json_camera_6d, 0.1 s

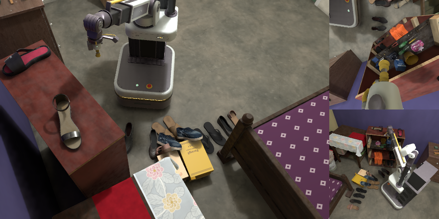R -328 -266 1375, -9 57 82, 31 79 -52, 40. Camera 2079, 6 -52 -85
{"arm": {"position": [-0.328, -0.266, 1.375], "rotation": [0.946, -0.207, 0.248, 0.310, 0.794, -0.523], "gripper": 0.040}}

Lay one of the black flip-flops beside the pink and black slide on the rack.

{"arm": {"position": [-0.272, -0.258, 1.396], "rotation": [0.926, -0.263, 0.272, 0.371, 0.771, -0.518], "gripper": 0.040}}
